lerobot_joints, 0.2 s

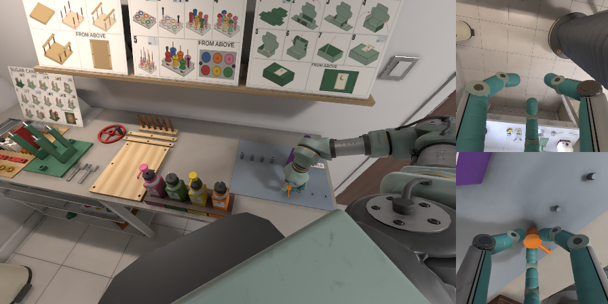R joints 52 79 -91 118 -137 71 51, 300 -419 39, 0 0 -100, -91 41 0, 22, tips 0 -18 146, 16 10 146, -17 9 146. L joints 14 130 14 103 -93 133 -117, 269 423 585, 0 0 -100, 5 -100 0, 40, tips 0 28 146, 24 -14 146, -24 -14 146. Torso joints 461. Head -25 50. Camera 93 -34 693, 58 -28 -77, -43 -90 0
{"right_j1.pos": 51.7, "right_j2.pos": 79.4, "right_j3.pos": -91.2, "right_j4.pos": 118.3, "right_j5.pos": -137.0, "right_j6.pos": 70.8, "right_j7.pos": 50.8, "right_grip.pos": 15, "right_thumb_x.pos": 0.0, "right_thumb_y.pos": -18.1, "right_thumb_z.pos": 146.3, "right_index_x.pos": 16.4, "right_index_y.pos": 9.7, "right_index_z.pos": 146.0, "right_middle_x.pos": -16.7, "right_middle_y.pos": 9.4, "right_middle_z.pos": 145.6, "left_j1.pos": 13.6, "left_j2.pos": 130.0, "left_j3.pos": 14.3, "left_j4.pos": 102.7, "left_j5.pos": -92.9, "left_j6.pos": 133.3, "left_j7.pos": -116.9, "left_grip.pos": 28, "left_thumb_x.pos": 0.0, "left_thumb_y.pos": 28.0, "left_thumb_z.pos": 146.4, "left_index_x.pos": 23.9, "left_index_y.pos": -14.0, "left_index_z.pos": 146.2, "left_middle_x.pos": -24.1, "left_middle_y.pos": -13.9, "left_middle_z.pos": 146.2, "t1.pos": 461.4, "pan.pos": -25.4, "tilt.pos": 50.0}

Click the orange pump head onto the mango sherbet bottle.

{"right_j1.pos": 54.4, "right_j2.pos": 80.6, "right_j3.pos": -89.5, "right_j4.pos": 122.3, "right_j5.pos": -136.7, "right_j6.pos": 76.0, "right_j7.pos": 50.0, "right_grip.pos": 5, "right_thumb_x.pos": 0.0, "right_thumb_y.pos": -5.9, "right_thumb_z.pos": 140.8, "right_index_x.pos": 1.0, "right_index_y.pos": 1.3, "right_index_z.pos": 138.4, "right_middle_x.pos": -3.2, "right_middle_y.pos": 1.8, "right_middle_z.pos": 138.0, "left_j1.pos": 13.6, "left_j2.pos": 130.0, "left_j3.pos": 14.2, "left_j4.pos": 102.7, "left_j5.pos": -92.9, "left_j6.pos": 133.3, "left_j7.pos": -117.0, "left_grip.pos": 28, "left_thumb_x.pos": 0.0, "left_thumb_y.pos": 28.2, "left_thumb_z.pos": 146.4, "left_index_x.pos": 24.3, "left_index_y.pos": -14.1, "left_index_z.pos": 146.3, "left_middle_x.pos": -24.4, "left_middle_y.pos": -14.2, "left_middle_z.pos": 146.3, "t1.pos": 461.4, "pan.pos": -25.3, "tilt.pos": 50.0}
